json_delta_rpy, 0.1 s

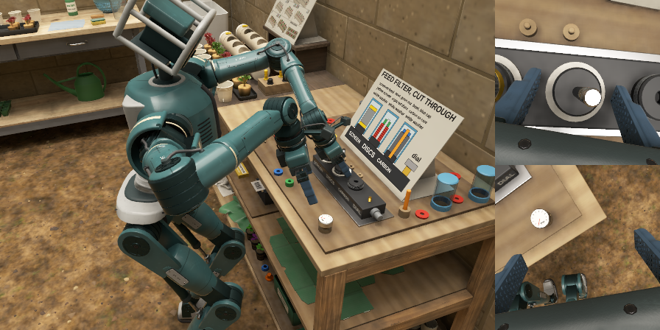R 405 -267 238, 34 0 -94, 1 -100 0, 110. L 546 41 79, 48 12 -87, 23 -97 0, 73. Base. Camera 306 -1074 834, -5 83 -55, 100 3 -4

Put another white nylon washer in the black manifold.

{"left": {"position": {"x": -1.5, "y": 1.5, "z": 23.9}}}
